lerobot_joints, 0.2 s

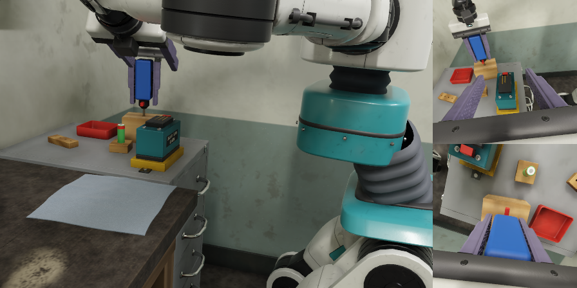R joints 99 6 -107 52 -73 84 -69, 589 -64 116, 0 0 -100, 93 38 0, 50. L joints 85 80 -82 118 -43 48 -55, 429 153 248, 22 -86 -47, -97 -25 0, 80. Torso joints 272. Base. Camera -1 836 329, 36 -89 -29, -92 -40 7
{"right_j1.pos": 99.5, "right_j2.pos": 6.0, "right_j3.pos": -106.7, "right_j4.pos": 51.5, "right_j5.pos": -72.9, "right_j6.pos": 83.7, "right_j7.pos": -69.1, "right_grip.pos": 39, "left_j1.pos": 85.5, "left_j2.pos": 79.8, "left_j3.pos": -82.3, "left_j4.pos": 118.0, "left_j5.pos": -42.6, "left_j6.pos": 47.7, "left_j7.pos": -55.1, "left_grip.pos": 62, "t1.pos": 271.6, "forward.pos": 0.0, "left.pos": 0.0, "turn_left.pos": 0.0}

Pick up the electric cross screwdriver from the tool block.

{"right_j1.pos": 99.5, "right_j2.pos": 6.0, "right_j3.pos": -106.7, "right_j4.pos": 51.6, "right_j5.pos": -72.9, "right_j6.pos": 83.7, "right_j7.pos": -69.1, "right_grip.pos": 5, "left_j1.pos": 85.5, "left_j2.pos": 79.8, "left_j3.pos": -82.3, "left_j4.pos": 118.0, "left_j5.pos": -42.6, "left_j6.pos": 47.7, "left_j7.pos": -55.1, "left_grip.pos": 62, "t1.pos": 271.6, "forward.pos": 0.0, "left.pos": 0.0, "turn_left.pos": 0.0}
